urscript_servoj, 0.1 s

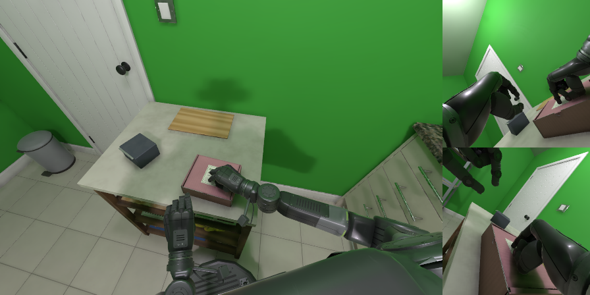R joints 10 44 -51 110 132 8 -95, 408 -72 63, 51 45 -73, 54 49 68, 0, tips 21 44 80, 17 52 125, 6 44 74, -10 40 66, -22 38 60. L joints 0 28 -72 118 85 66 -90, 314 20 140, 90 -10 -42, -41 11 -91, 6, tips 15 -32 124, 16 -63 125, 6 -43 74, -10 -40 66, -21 -39 60. Torso joints 378. Base. Head -15 49. Camera 64 -21 648, 64 -17 -75, -25 -97 0
servoj([0.1704, 0.7724, -0.8818, 1.9143, 2.2954, 0.1431, -1.6643]) # right
rq_move(255) # right
set_thumb([0.021, 0.044, 0.080]) # right
set_index([0.017, 0.052, 0.125]) # right
set_middle([0.006, 0.044, 0.074]) # right
set_ring([-0.010, 0.040, 0.066]) # right
set_little([-0.022, 0.038, 0.060]) # right
servoj([-0.0037, 0.4827, -1.2597, 2.0595, 1.4858, 1.1492, -1.5629]) # left
rq_move(238) # left
set_thumb([0.015, -0.032, 0.124]) # left
set_index([0.016, -0.063, 0.125]) # left
set_middle([0.006, -0.043, 0.074]) # left
set_ring([-0.010, -0.040, 0.066]) # left
set_little([-0.021, -0.039, 0.060]) # left
set_torso([0.378])
set_base([0.000, 0.000, 0.0000])
set_head([-0.2540, 0.8476])

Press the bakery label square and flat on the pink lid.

servoj([0.2079, 0.7956, -0.9228, 1.9340, 2.3230, 0.1739, -1.6627]) # right
set_index([0.016, 0.051, 0.125]) # right
set_middle([0.006, 0.043, 0.074]) # right
set_thumb([0.015, -0.031, 0.124]) # left
set_index([0.016, -0.062, 0.125]) # left
set_ring([-0.010, -0.040, 0.065]) # left
